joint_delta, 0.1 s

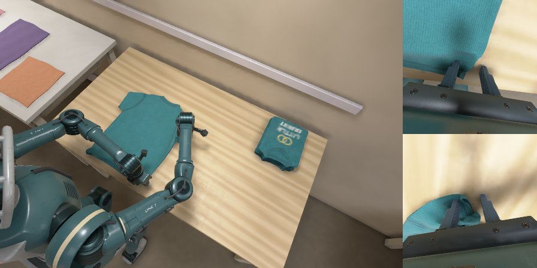R joints 66 26 -66 60 -115 91 93, 584 -218 815, -1 -1 -100, -90 -44 1, 41. L joints 71 -8 -95 89 -109 86 96, 310 -142 815, 0 -4 -100, -5 -100 4, 42. Torso joints 365. Base. Camera 170 -491 1844, 42 20 -89, 49 -87 3

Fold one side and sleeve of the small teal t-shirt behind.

R503490498481499496493487 L498509498508498497500486 B500500500
